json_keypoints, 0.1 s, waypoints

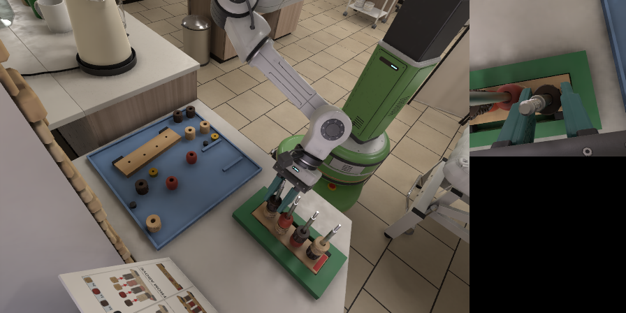R 708 290 815, 48 14 -86, 28 -96 0, 33. Base. Camera 1004 497 1366, -38 -52 -77, -88 47 11
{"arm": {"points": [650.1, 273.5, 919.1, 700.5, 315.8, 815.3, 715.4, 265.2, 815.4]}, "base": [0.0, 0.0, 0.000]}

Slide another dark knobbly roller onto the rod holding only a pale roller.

{"arm": {"points": [650.0, 273.2, 913.1, 699.4, 318.4, 809.3, 716.0, 262.1, 809.2]}, "base": [0.1, 0.1, 0.000]}
